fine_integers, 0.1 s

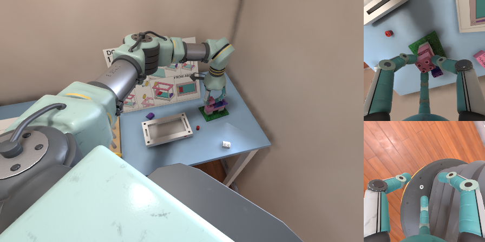R -93 -237 426, -54 12 -84, 23 97 -1, 60, tips 0 -38 147, 33 19 147, -33 19 147. L 606 233 887, 0 0 -100, 55 83 0, 33, tips 0 24 146, 22 -12 146, -21 -12 146. Base. Head 34 54. Camera 85 42 1459, 49 33 -81, 56 -83 0
-9304,-23688,42576,-2939,-25441,-740,5985,0,-3763,14680,3301,1900,14679,-3298,1898,14678,60570,23281,88726,-9077,-30033,35,3318,0,2418,14570,2221,-1194,14608,-2133,-1178,14602,0,0,0,5933,9397

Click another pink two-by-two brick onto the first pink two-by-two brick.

-9303,-23719,42559,-2942,-25449,-733,6016,0,-3807,14665,3310,1860,14692,-3311,1860,14691,60706,23644,87782,-9225,-30039,-86,1836,0,2060,14444,1597,-953,14319,-1433,-978,14302,-18,9,2,5931,9396
